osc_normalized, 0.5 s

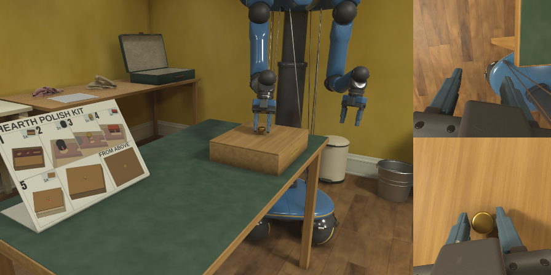R 622 -202 870, 48 -8 -87, -14 -99 1, 41. L 386 215 848, 15 -13 -98, -64 -76 0, 60. Base. Camera 1916 -271 1245, -94 -12 -31, -12 99 -1

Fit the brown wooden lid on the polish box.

[-0.077, -0.011, 0.202, 0.013, 0.009, -0.013, -0.11, 0.000, 0.000, 0.000, 0.000, 0.000, 0.000, -0.27, 0.000, 0.000, 0.000]
